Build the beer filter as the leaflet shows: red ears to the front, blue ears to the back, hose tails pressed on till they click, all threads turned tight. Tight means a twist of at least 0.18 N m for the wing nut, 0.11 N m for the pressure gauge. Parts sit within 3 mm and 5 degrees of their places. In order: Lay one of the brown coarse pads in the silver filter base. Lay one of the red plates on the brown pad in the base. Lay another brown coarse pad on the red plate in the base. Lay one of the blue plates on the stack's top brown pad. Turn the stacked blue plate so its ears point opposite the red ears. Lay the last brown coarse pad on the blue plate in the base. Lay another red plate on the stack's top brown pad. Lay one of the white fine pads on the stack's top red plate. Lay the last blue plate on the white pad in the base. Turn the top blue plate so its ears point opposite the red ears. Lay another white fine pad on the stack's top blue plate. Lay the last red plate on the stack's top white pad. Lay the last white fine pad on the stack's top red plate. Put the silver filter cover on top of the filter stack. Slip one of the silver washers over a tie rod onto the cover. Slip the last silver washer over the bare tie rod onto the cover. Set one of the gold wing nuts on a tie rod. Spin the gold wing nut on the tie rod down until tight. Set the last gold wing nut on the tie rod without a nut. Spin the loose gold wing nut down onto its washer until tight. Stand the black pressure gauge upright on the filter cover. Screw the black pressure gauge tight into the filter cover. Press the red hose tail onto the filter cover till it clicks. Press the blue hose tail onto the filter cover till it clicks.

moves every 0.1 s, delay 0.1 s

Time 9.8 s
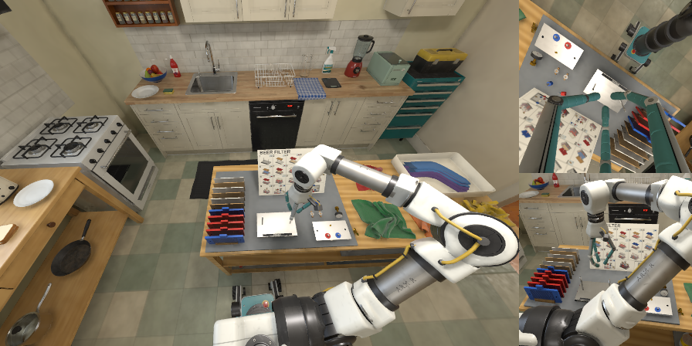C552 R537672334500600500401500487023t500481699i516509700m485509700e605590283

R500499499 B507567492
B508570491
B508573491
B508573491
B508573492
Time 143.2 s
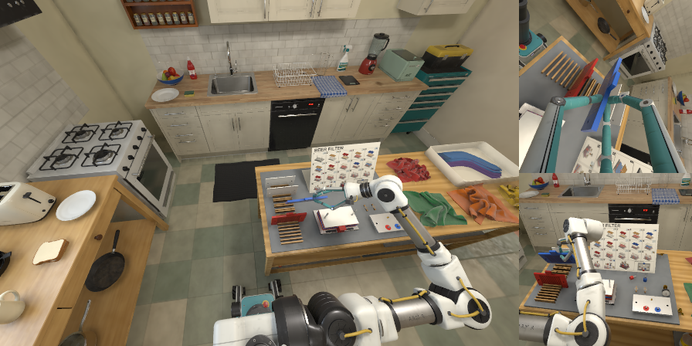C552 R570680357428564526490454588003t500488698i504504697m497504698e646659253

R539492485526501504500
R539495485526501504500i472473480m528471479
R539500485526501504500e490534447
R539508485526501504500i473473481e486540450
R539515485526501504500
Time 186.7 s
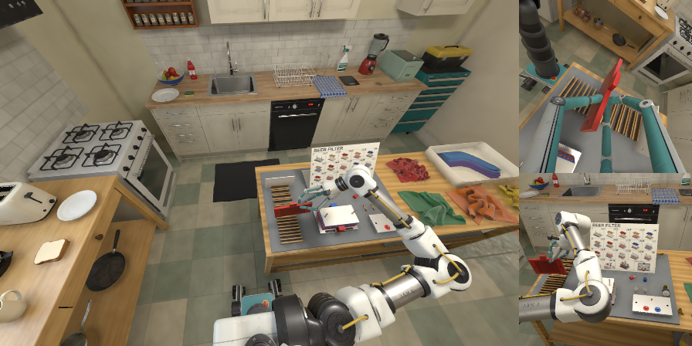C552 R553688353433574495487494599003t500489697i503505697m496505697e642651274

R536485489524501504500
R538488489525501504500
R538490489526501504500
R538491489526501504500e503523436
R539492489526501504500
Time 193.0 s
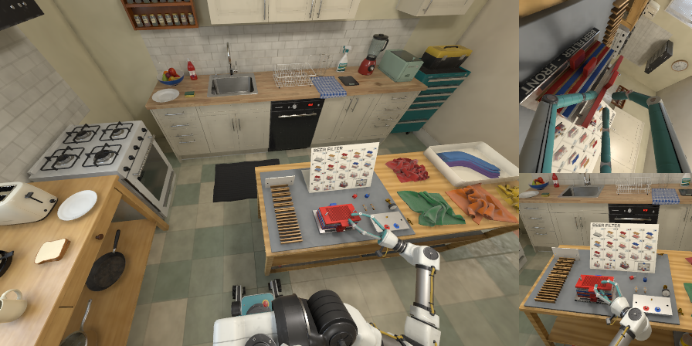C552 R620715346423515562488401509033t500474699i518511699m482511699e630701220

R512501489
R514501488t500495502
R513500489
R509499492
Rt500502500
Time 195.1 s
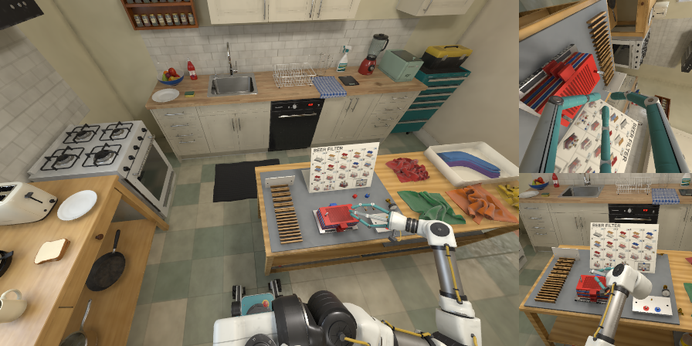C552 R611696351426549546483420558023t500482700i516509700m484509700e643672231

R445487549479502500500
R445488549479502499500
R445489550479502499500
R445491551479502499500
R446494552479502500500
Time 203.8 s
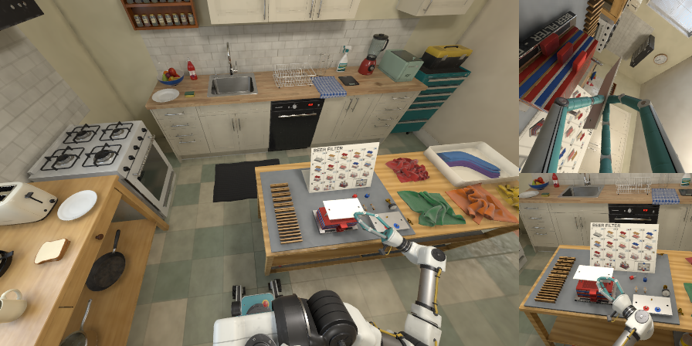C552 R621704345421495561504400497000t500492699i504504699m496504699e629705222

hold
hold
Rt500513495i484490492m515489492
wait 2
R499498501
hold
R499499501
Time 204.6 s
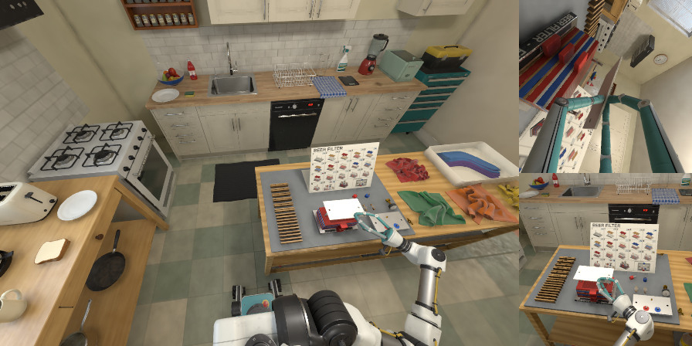C552 R621704345421495561504400498000t500492699i504504699m496503699e629704223

hold
hold
hold
R498505500501500500500
R498511500502499500500
R498518500
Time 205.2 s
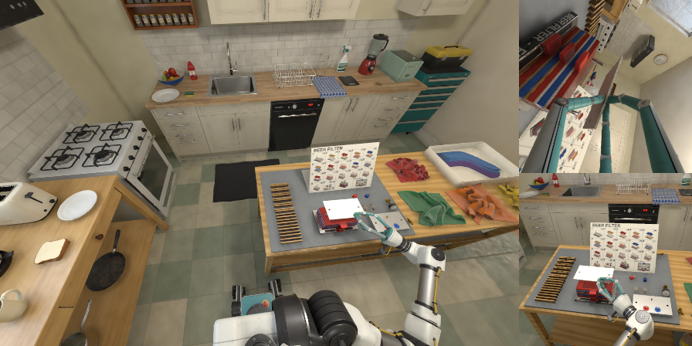C552 R621705346421495561504400497000t500492699i504504699m496503699e629705223

R499519500502498500500
R499516500
R498511500
R498506499
R498503498
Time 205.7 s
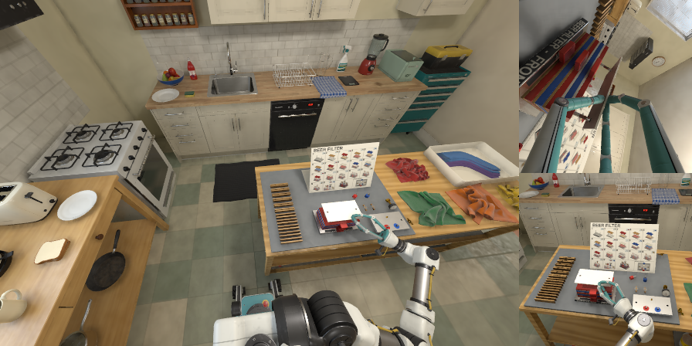C552 R621711346420494559504400495000t500492699i504504699m496503699e628707225

hold
R499500498
R500499499
R500499500m514488492
hold
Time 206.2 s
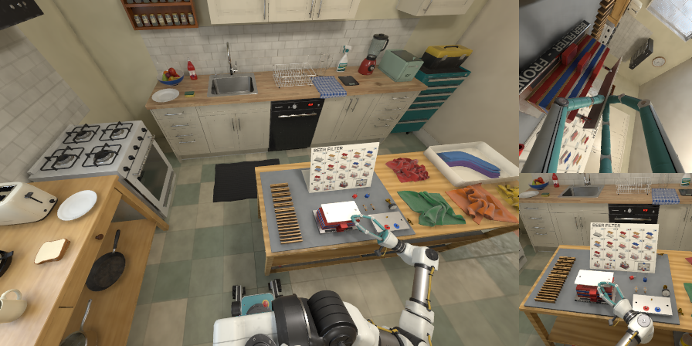C552 R621712345420494559504400495000t500492699i504504699m496503699e628708225

R498500501
R498501500
R498503499
hold
hold
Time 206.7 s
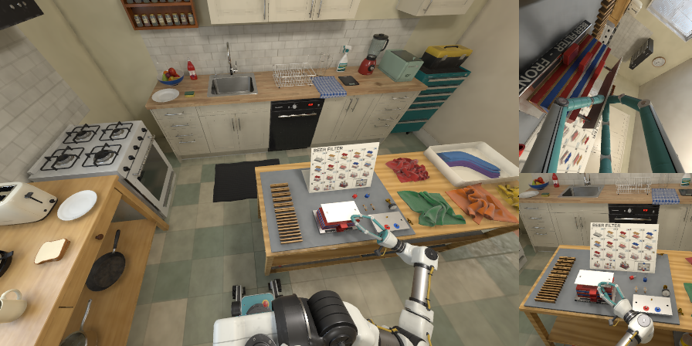C552 R621713346420494559504400495000t500492699i504504699m495503698e628708226

hold
hold
R499499499t500510497i488492495m511491495
R499500499t500503499i496497498m504497498
R499501499499500499500t500499500i501500500m499500500
R498501499498500497500t500499500i501501500m499501500
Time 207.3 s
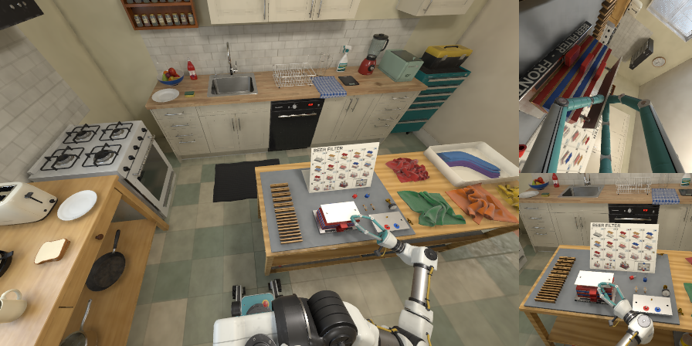C552 R621714345420494559504400496002t500490699i505504699m495504699e628708226

R497499500495500493500t500499500i502501500m499501500
R497495501492500490500t500498500m498501500
R497493501489500487500t500494500i507503500m494503500
R499492500488500486500t500488500i512506500m489506500
R502494496490500487500i512506500m489505500
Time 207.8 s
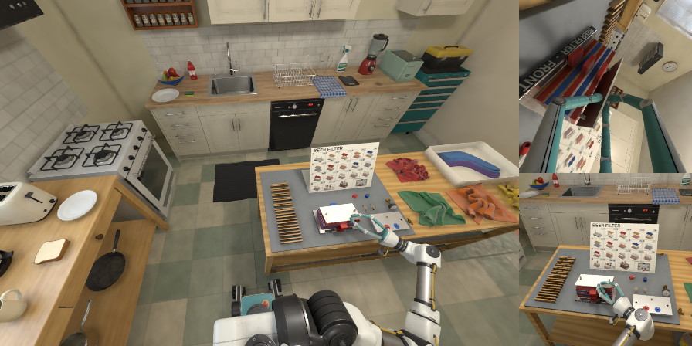C552 R621714346420510559492401506017t500483699i512508699m488508699e631701223

R507496493493500491500t500493500
R512498489t500495500i503501500
R515498488498500498500m499501500
R514499488
R510498491
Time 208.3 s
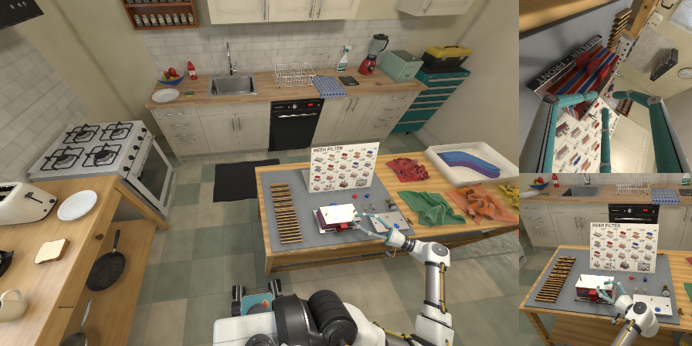C552 R625714342421520558484402512034t500475699i519511699m481511699e633696221

Rt500502500
Rt500503500
hold
hold
hold
R499491498t500496500i503502500m497502500
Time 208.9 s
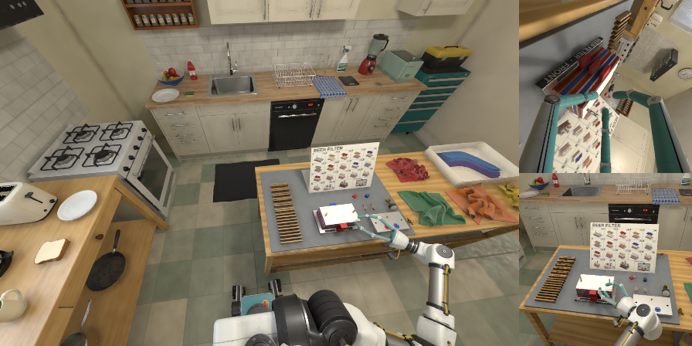C552 R627714341421520558484402512032t500477699i519511699m481511699e633696221

R499482498500500499500t500491500i508505500m492505500
R497471497498501497500t500486500i513507500m487507500
R494464498495501493500t500484500i515508500m485508500
R488467501489501487500t500483500i515509500m485509500
R482473505484501481500t500483500i515509500m485509500
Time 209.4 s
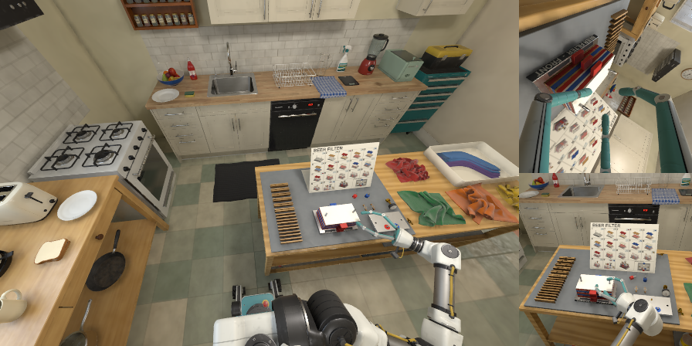C552 R626705341423528558478404517071t500457699i536521700m464521699e635691219

R477481509479502476500t500483500i515509500m484509500
R474487511477503473500t500483500i516509500m484509500
R473490512476503471500t500483500i516509500m484509500e517457520
R472492513476502471500t500483500i516509500m485509500
R472492514476502471500t500483500i515509500m485509500
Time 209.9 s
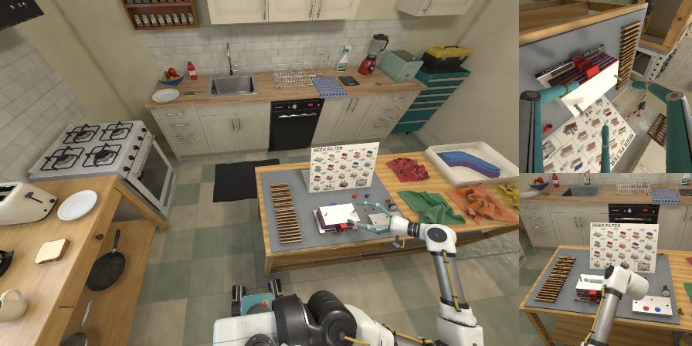C552 R618703344442567545448426543128t500429699i561535700m439535700e641674223

R471493514476503471500t500483500i515508500m485508500
R471493514476503471500t500489500
R470494514476503471500m495503500
R470495515476503471500
R468496514476504472500
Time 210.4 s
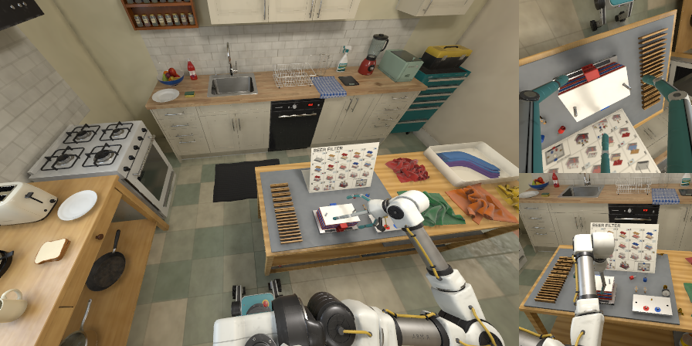C552 R610703347475595520429468563162t500413699i576544700m424544700e646659246

R462499512479509477500
R454502508484514483500
R444505504490521489500
R436507500494527495500
R430509499498531498500
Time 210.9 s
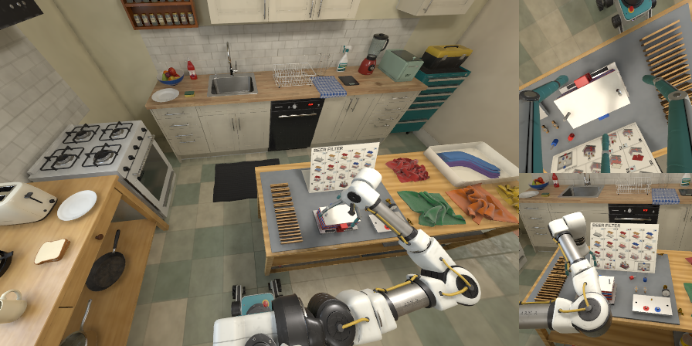C552 R594704349500600501439499579162t500413699i576544700m424544700e643652273

R428510499499533500500
R429511498500533500500
R433510498500531501500
R445508498500525501500
R458505498500519501500
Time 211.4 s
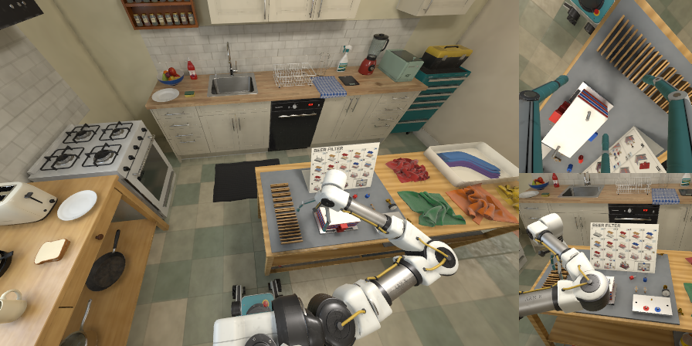C552 R568709348501600500476500597162t500413699i576544700m424544700e636650289

R475502499500512501500
R487501498
hold
hold
hold
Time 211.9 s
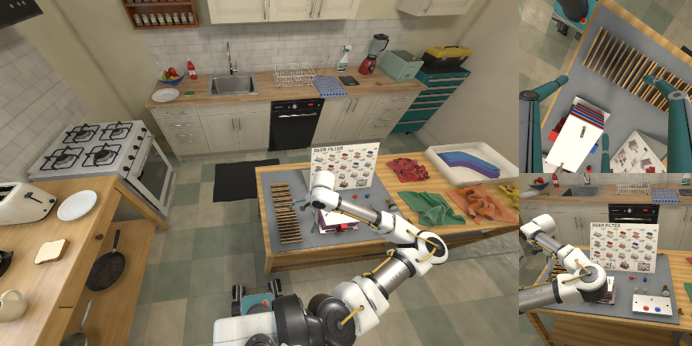C552 R562710348500600500487500599162t500413699i576544700m424544700e634650293

hold
R499496499e502495497
R499490499e502494496
R499481499501500500500e501493498
R499479499
hold
R499491499
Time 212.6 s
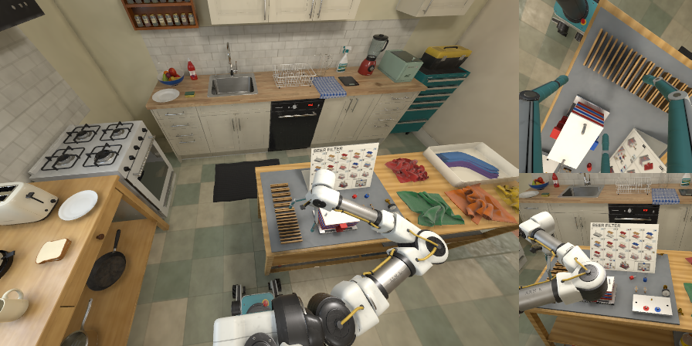C552 R562706349500600501487499599162t500413699i576544700m424544700e634649294

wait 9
R499499499
hold
hold
B500498500
B500493500
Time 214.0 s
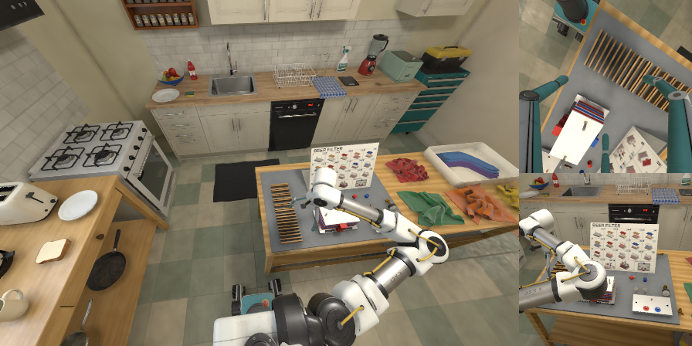C552 R562705349500600501487499599162t500413699i576544700m424544700e634648294

B499486500
B499477500
B498469500
B498461500
B497455500
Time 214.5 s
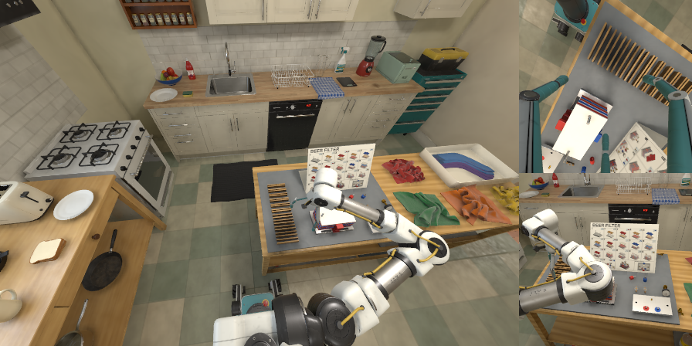C552 R565705349500600501486499599162t500413699i576544700m424544700e640649294

B497449500
B497444500
B497440500
B496436500
B496433500
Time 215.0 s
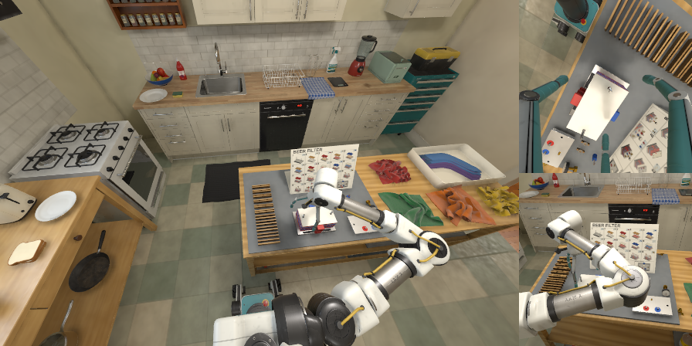C552 R564705349500600501487499599162t500413699i576544700m424544700e640649293

B496431500
B496430500
B496430500
B496430500
B497432500
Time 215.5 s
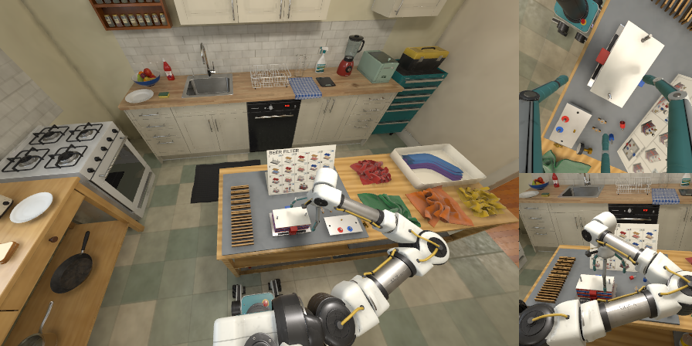C552 R563705349500600501487499599162t500413699i576544700m424544700e638649294

B497435500
B497439500
B496443500
B497448500
B497454500
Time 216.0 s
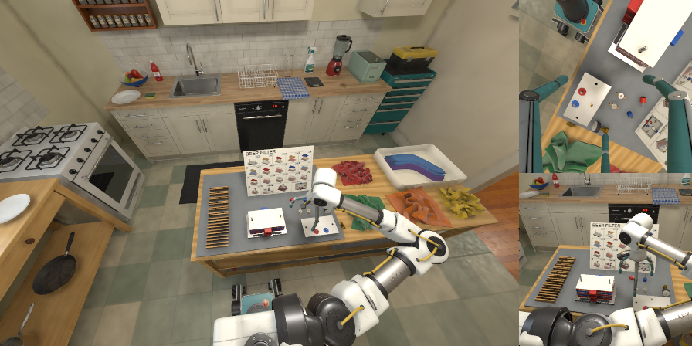C552 R562705349500600501487499599162t500413699i576544700m424544700e635648294

B498460500
B498468500
B499475500
B499483500
B499491500
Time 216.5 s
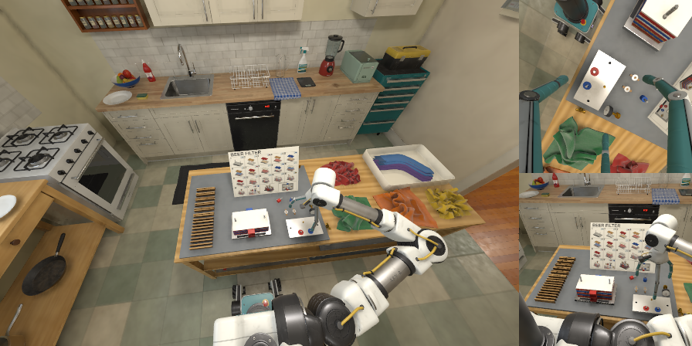C552 R560705349500600501487499599162t500413699i576544700m424544700e632648295

hold
hold
hold
R500499499
hold
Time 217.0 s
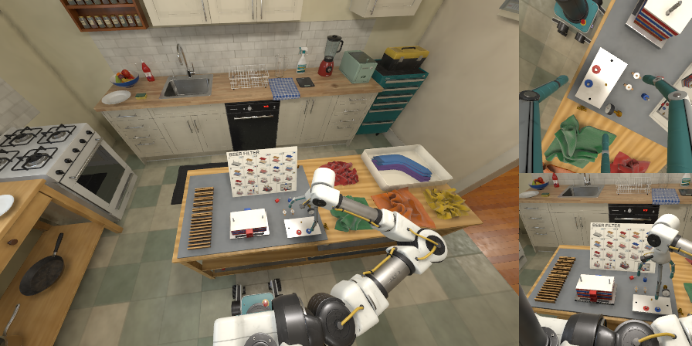C552 R561705349500600501486499599162t500413699i576544700m424544700e634648295

hold
hold
hold
hold
R499500499
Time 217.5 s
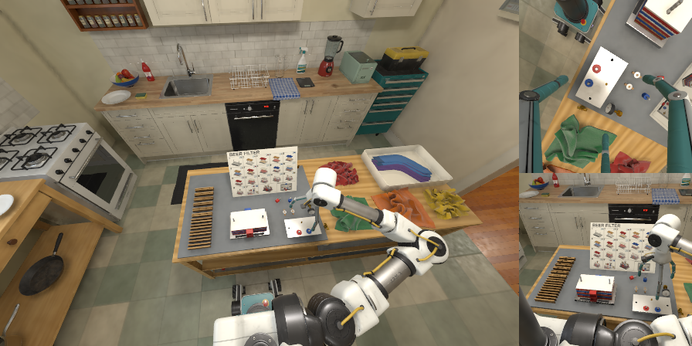C552 R562705349500600501487499599162t500413699i576544700m424544700e634648294

R499506499
R498514498
R498530498
R497543498
R497552498
R497552498
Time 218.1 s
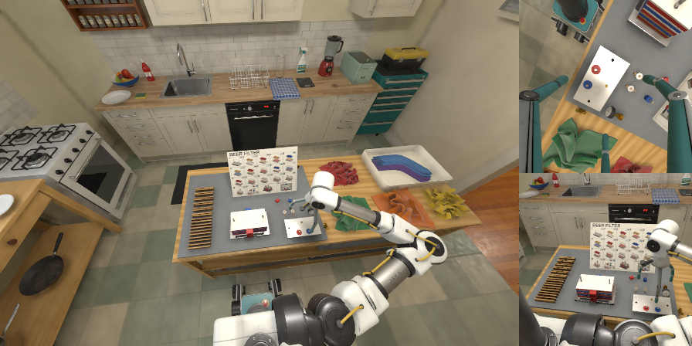C552 R562715349500600500487500599162t500413699i576544700m424544700e634652294

R498541498500500500500
R498528498
R498515499
hold
hold
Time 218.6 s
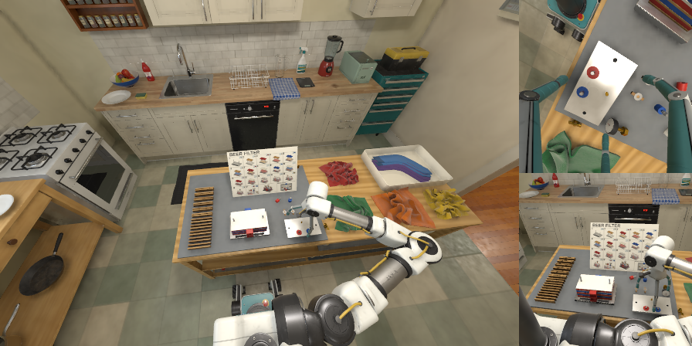C552 R561728349500600500487500599162t500413699i576544700m424544700e635656294

hold
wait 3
R500498498
hold
hold
R500499499
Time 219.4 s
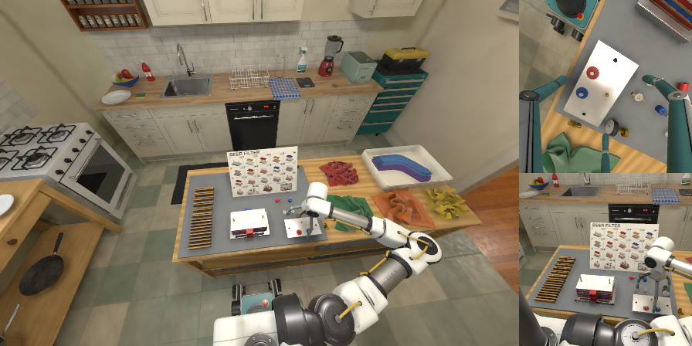C552 R562729348500600500487500599162t500413699i576544700m424544700e635656293

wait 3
R499503498
R498508498
R498516498
R498523499t500503500i498499500m502499500
R498525498t500505500i496498500m504498500
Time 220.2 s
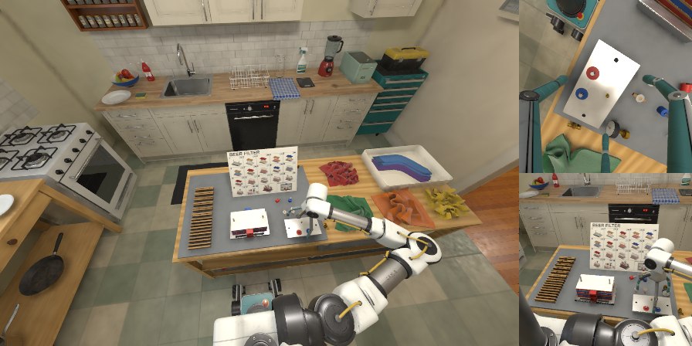C552 R561732348500600500487500599162t500413699i576544700m424544700e635657293

R499524498t500505500m504498500
R499517498500501500500t500501500i499500500m501500500e500502499
R499511499t500509501i490494502m510494502
Rt500501500i499500500m501499500
Rt500505501i494497501m506496501
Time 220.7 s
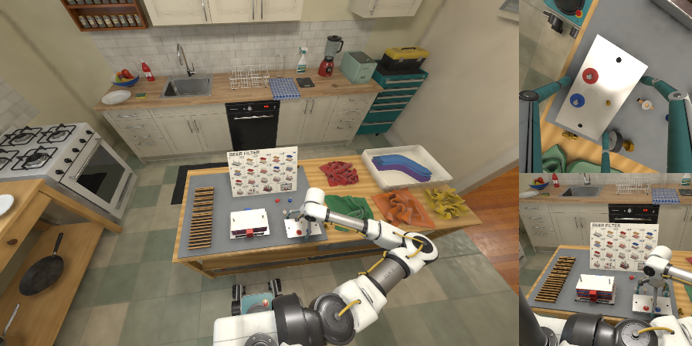C552 R561740348500600500487500599144t500422700i568539701m432539701e634659294

Rt500495500i504502499m496502499
Rt500502500i501500499m500500499
Rt500502499i499499499m501499499
Rt500503499i498499499
Rt500499500i497498500m504498500
Ri496498500m504498500
Ri496498500
Ri496498500m504497500
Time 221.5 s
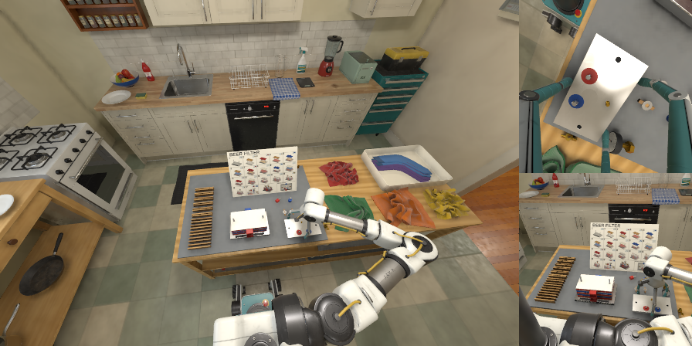C552 R561740348500600500487500599138t500421700i564537700m436538699e634659294

R499499498t500499500i501500500m504497500
Ri501500500m504497500
Rm504496500
Rm504496500
Rm505496501
Rt500506501i492495501m509494501
Rt500521502i473484501m526484500
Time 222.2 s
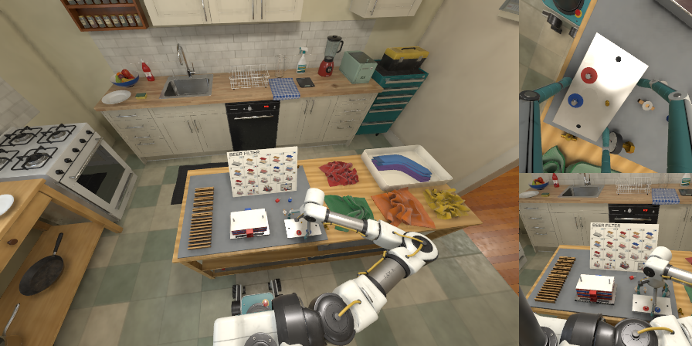C552 R561740348500600500487500599134t500421700i563537700m442535700e635659294

Rt500536501i456474498m542474496
Rt500541500i459473496m541471494
Rt500550496i470469493m533467492
Rt500546498i484467494m519465493
Ri489466494m516462493
Ri490466495m513462494
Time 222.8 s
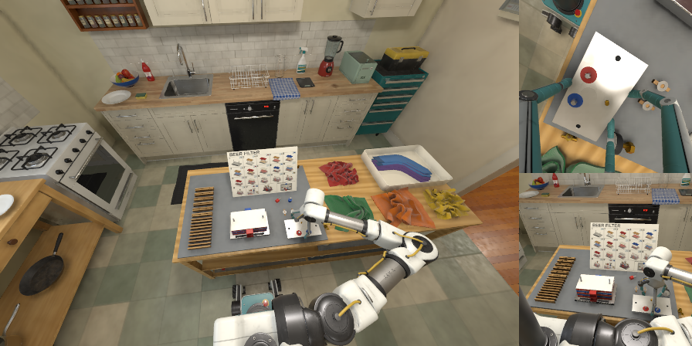C552 R561741348500600500487500599102t500423698i536533700m466533699e635659293

Ri491466495m511462494
Ri493467496m510462494
Ri495467496m508462494
Ri496467496m507461494
Ri498467496m505461495
Ri498466496m504461495
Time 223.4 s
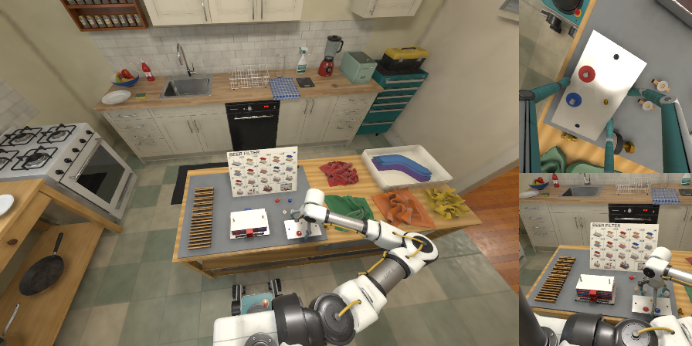C552 R561741348500600501488499599103t500420698i538529700m467530699e635659293

R499497499
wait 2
R499495500
R498491500
R496483501
R494472502
R489459502
